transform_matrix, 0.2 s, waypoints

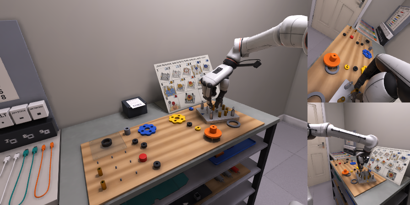R 561 -254 893, 2 3 -100, 42 91 4, 0, tips 22 50 176, 23 79 177, 9 63 89, -14 60 80, -31 60 72. Base. Camera 187 414 1257, 71 -56 -42, -65 -76 -8
matrix: -0.910 0.415 0.015 0.561 0.416 0.909 0.033 -0.254 0.000 0.036 -0.999 0.893; gripper: 0.000; thumb: 0.022 0.050 0.176; index: 0.023 0.079 0.177; middle: 0.009 0.063 0.089; ring: -0.014 0.060 0.080; little: -0.031 0.060 0.072
base: 0.000 0.000 0.000

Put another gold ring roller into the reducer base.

matrix: -0.910 0.415 0.016 0.562 0.415 0.909 0.034 -0.253 0.000 0.037 -0.999 0.885; thumb: 0.023 0.061 0.172; index: 0.025 0.069 0.174; middle: 0.009 0.063 0.090
